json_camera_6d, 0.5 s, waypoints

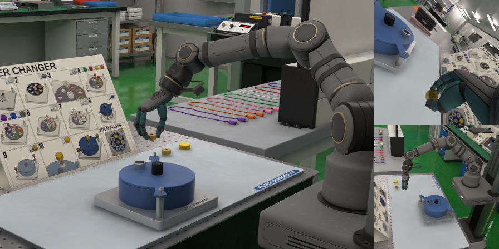R -90 24 1573, -5 96 27, -92 7 -40, 19, tips 13 22 105, 20 55 105, 5 54 105. Base. Camera 537, 4 -97 -26
{"arm": {"position": [-0.090, 0.024, 1.573], "rotation": [0.400, 0.262, -0.878, -0.915, 0.065, -0.398], "gripper": 0.019, "thumb": [0.013, 0.022, 0.105], "index": [0.020, 0.055, 0.105], "middle": [0.005, 0.054, 0.105]}, "base": [0.000, 0.000, 0.000]}

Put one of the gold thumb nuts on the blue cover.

{"arm": {"position": [-0.071, 0.038, 1.397], "rotation": [0.860, 0.175, -0.479, -0.508, 0.206, -0.836], "gripper": 0.005, "thumb": [0.013, 0.034, 0.102], "index": [0.019, 0.048, 0.104], "middle": [0.005, 0.049, 0.103]}, "base": [0.000, 0.000, 0.000]}
